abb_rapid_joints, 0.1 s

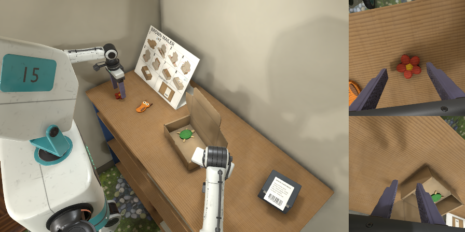R joints 79 46 -61 103 87 -88 20, 516 -154 161, 24 32 -92, -58 80 13, 40. L joints 119 83 -126 91 93 -83 13, 399 536 43, 0 0 -100, -12 99 0, 85. Torso joints 365. Base. Camera 180 -496 979, 32 58 -75, 87 -49 0
T_ROB_R: MoveAbsJ [79.2,46.1,-61.3,102.9,86.7,-88.2,20.1], vmax, fine, tool0;
T_ROB_R: g_MoveTo 39.9;
T_ROB_L: MoveAbsJ [119.4,83.5,-125.8,90.9,92.9,-83.4,13.3], vmax, fine, tool0;
T_ROB_L: g_MoveTo 85.0;
Set_torso [365.4];
Set_base [0.0,0.0,0.0];

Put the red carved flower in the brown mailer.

T_ROB_L: MoveAbsJ [117.6,83.2,-126.3,90.4,92.9,-81.1,14.3], vmax, fine, tool0;
